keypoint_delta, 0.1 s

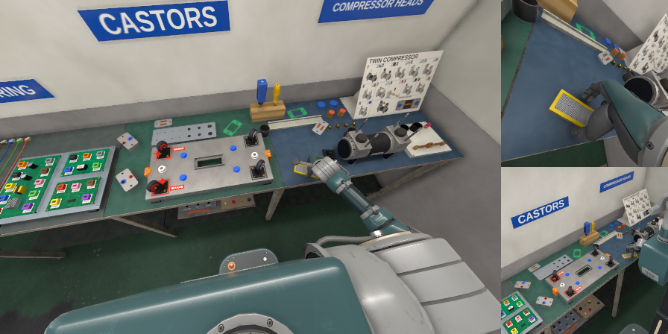R 276 701 379, 0 100 1, 30 -1 95, 62, tips 15 8 124, 23 85 125, 6 86 125, -10 40 66, -21 39 60. Base. Head -10 60. Camera 718, 0 87 49, 100 0 0

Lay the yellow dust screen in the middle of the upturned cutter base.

R500500500504500513496500487t500509500i500491500m500492500r500500499l500500500 E501500
